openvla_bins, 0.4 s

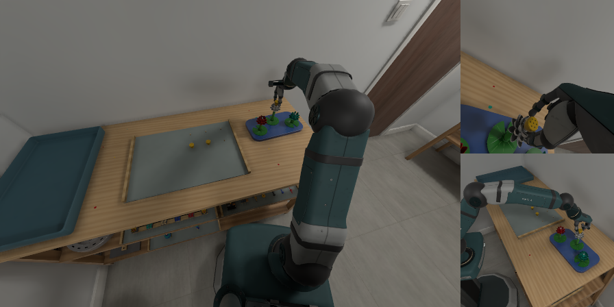R 243 -271 793, 0 60 80, 11 -79 60, 14, tips 6 24 125, 24 63 126, 7 45 70. Camera 615, 0 -61 -80

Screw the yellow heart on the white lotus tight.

128 128 128 128 128 128 0 135 140 127 123 116 125 128 128 128
